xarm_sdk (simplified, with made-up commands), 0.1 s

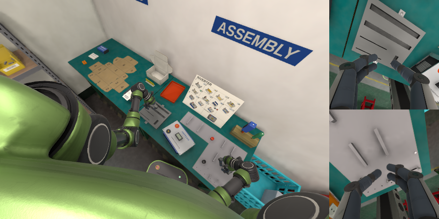R 297 -333 82, -11 -4 -99, -65 -75 10, 11, tips 0 -15 145, 12 14 147, -12 14 147. L 517 306 149, 0 -1 -100, 5 -100 1, 30, tips 0 24 146, 12 -23 146, -12 -23 146. Base. Camera 95 24 1015, 45 18 -87, 36 -93 0
right.set_servo_cartesian([296.8, -333.1, 82.4, 174.3, 3.3, -41.2])
right.set_gripper_position(76)
right.move_thumb(0.0, -14.6, 145.4)
right.move_index(11.5, 14.0, 146.8)
right.move_middle(-11.5, 13.5, 146.9)
left.set_servo_cartesian([517.2, 306.3, 148.8, 179.6, 0.2, 3.1])
left.set_gripper_position(203)
left.move_thumb(0.0, 24.5, 145.9)
left.move_index(11.5, -22.8, 146.5)
left.move_middle(-11.5, -22.7, 146.4)
base.move(0.0, 0.0, 0.0)

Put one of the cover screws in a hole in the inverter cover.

right.set_servo_cartesian([228.0, -341.8, 63.1, 173.1, 3.4, -40.8])
right.set_gripper_position(74)
right.move_index(11.5, 13.3, 146.5)
right.move_middle(-11.5, 13.4, 146.9)
left.set_servo_cartesian([516.9, 306.4, 148.9, 179.6, 0.2, 3.1])
left.set_gripper_position(205)
left.move_thumb(0.0, 24.8, 145.4)
left.move_index(11.5, -23.2, 146.6)
left.move_middle(-11.5, -23.1, 146.5)
